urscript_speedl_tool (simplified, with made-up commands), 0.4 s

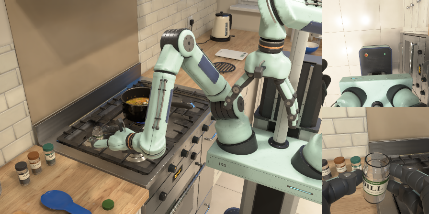R -240 730 1071, -77 29 57, 62 9 78, 35, tips 0 -29 176, 15 28 178, -15 29 178. L 274 458 800, 0 100 0, -87 0 49, 152, tips 0 92 177, 15 -91 178, -15 -91 178. Camera 911, 0 49 87, 100 0 0

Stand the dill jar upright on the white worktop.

right: speedl(in_tool([-0.208, -0.099, 0.020, 0.06, -0.09, -0.21]), a=5)
right: rq_move(220)
right: set_thumb([0.000, 0.000, 0.000])
right: set_index([0.000, 0.000, 0.000])
right: set_middle([0.000, 0.000, 0.000])
left: speedl(in_tool([0.000, 0.000, 0.000, 0.00, 0.00, 0.00]), a=5)
left: rq_move(0)
left: set_thumb([0.000, 0.000, 0.000])
left: set_index([0.000, 0.000, 0.000])
left: set_middle([0.000, 0.000, 0.000])
